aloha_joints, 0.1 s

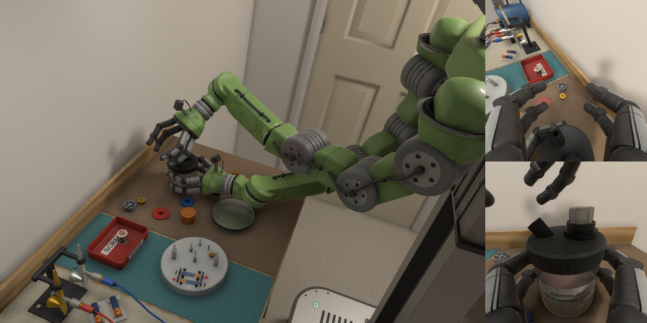R joints -36 -1 39 46 82 44 -11, 679 45 51, 99 -4 -12, -4 -100 0, 73, tips 18 -44 146, 18 45 146, -18 46 146, -18 -45 146. L joints -27 37 35 30 90 114 -51, 707 109 156, 43 68 -60, 84 -54 -1, 60, tips 18 38 147, 18 -38 147, -18 -37 146, -18 38 146. Torso joints 643. Base. Camera 264 901 828, 20 -77 -60, -93 -34 12
[-0.464, 0.651, 0.619, 0.517, 1.563, 1.985, -0.893, 0.48, 0.018, 0.038, 0.147, 0.018, -0.038, 0.147, -0.018, -0.037, 0.146, -0.018, 0.038, 0.146, -0.627, -0.018, 0.684, 0.806, 1.438, 0.767, -0.193, 0.58, 0.018, -0.044, 0.146, 0.018, 0.045, 0.146, -0.018, 0.046, 0.146, -0.018, -0.045, 0.146, 0.643, 0.000, 0.000, 0.000]

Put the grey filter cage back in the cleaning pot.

[-0.364, 0.601, 0.616, 0.576, 1.740, 1.849, -0.933, 0.48, 0.018, 0.038, 0.147, 0.018, -0.038, 0.147, -0.018, -0.037, 0.146, -0.018, 0.038, 0.146, -0.628, -0.019, 0.685, 0.805, 1.442, 0.768, -0.194, 0.46, 0.018, -0.014, 0.141, 0.019, -0.001, 0.133, -0.017, 0.000, 0.133, -0.017, 0.001, 0.132, 0.643, 0.000, 0.000, 0.000]
